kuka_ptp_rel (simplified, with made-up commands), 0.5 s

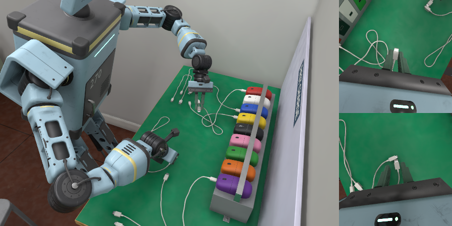R joints 67 49 -82 114 59 -50 -2, 411 -116 44, 21 49 -85, 93 -38 1, 29. L joints 88 51 -96 101 95 -45 -37, 479 168 89, 11 -53 -84, -98 -19 -1, 14. Torso joints 485. Base. Camera 555 -798 917, -16 72 -67, 97 24 3

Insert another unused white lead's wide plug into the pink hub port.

R: PTP_REL {A1 -0.52, A2 -0.11, A3 -0.22, A4 -0.73, A5 0.06, A6 0.95, A7 -1.04}
L: PTP_REL {A1 0.09, A2 -1.36, A3 -0.43, A4 1.36, A5 -18.37, A6 5.16, A7 32.10}
L: GRIP(0.3)
